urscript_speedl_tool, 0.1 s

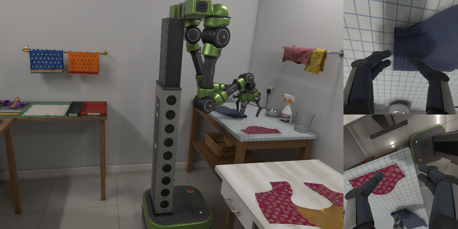R 543 475 1649, -5 100 -1, -100 -5 2, 75, tips 0 -47 145, 12 45 146, -12 45 147. L 589 565 2058, -1 100 3, -26 -3 97, 41, tips 0 30 145, 12 -29 147, -12 -29 147. Base. Camera 1478, 2 30 96, 100 -6 0

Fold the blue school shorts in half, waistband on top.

speedl(in_tool([0.000, 0.000, 0.000, 0.00, 0.00, 0.00]), a=5) # right
rq_move(103) # right
set_thumb([0.000, 0.000, 0.000]) # right
set_index([0.000, 0.000, 0.000]) # right
set_middle([0.000, 0.000, 0.000]) # right
speedl(in_tool([-0.008, -0.002, 0.027, 0.02, -0.03, -0.01]), a=5) # left
rq_move(171) # left
set_thumb([0.000, 0.000, 0.000]) # left
set_index([0.000, 0.000, 0.000]) # left
set_middle([0.000, 0.000, 0.000]) # left
set_base([0.000, 0.000, 0.00])
